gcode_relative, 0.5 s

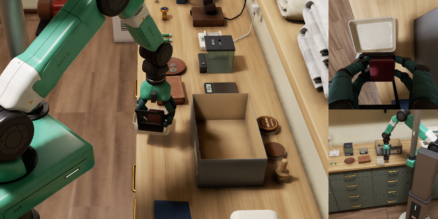R 46 512 91, 0 0 -100, 82 57 0, 47, tips 18 -32 146, 18 32 146, -18 32 146, -18 -32 146. Camera 884 -355 1082, -53 58 -62, 73 68 1

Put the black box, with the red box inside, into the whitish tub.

G91 G1 X-51.6 Y38.1 Z-4.1 A-0.2 B-0.2 C2.6 S32.6
